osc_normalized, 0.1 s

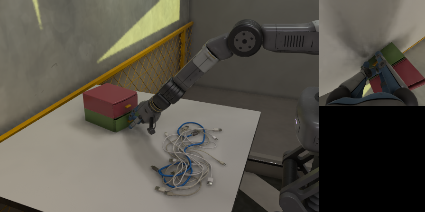R 651 -7 29, 66 -19 -73, 70 -18 69, 0, tips 0 21 111, 20 0 131, 0 25 131, -18 0 131. Camera 197 925 579, 33 -84 -42, -93 -37 0

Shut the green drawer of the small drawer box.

[0.006, -0.001, -0.018, 0.000, 0.000, 0.000, 1.00, 0.000, 0.000, 0.000, 0.000, 0.000, 0.000, 0.000, 0.000, 0.000, 0.000, 0.000, 0.000]
